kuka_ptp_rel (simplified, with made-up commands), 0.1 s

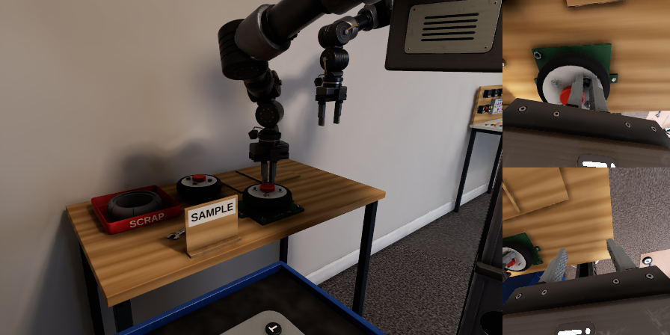R joints 95 44 -116 118 -68 -7 -3, 440 -299 1067, 0 0 -100, -26 -96 0, 70. L joints 68 -3 -103 66 -70 -15 126, 485 4 914, 0 0 -100, -53 -85 0, 13. Torso joints 946. Base. Camera -46 770 1255, 59 -75 -30, -79 -62 1

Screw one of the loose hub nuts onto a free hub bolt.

L: PTP_REL {A1 1.01, A2 -0.26, A3 -2.23, A4 0.80, A5 1.34, A6 1.42, A7 -10.20}
L: GRIP(9.5)
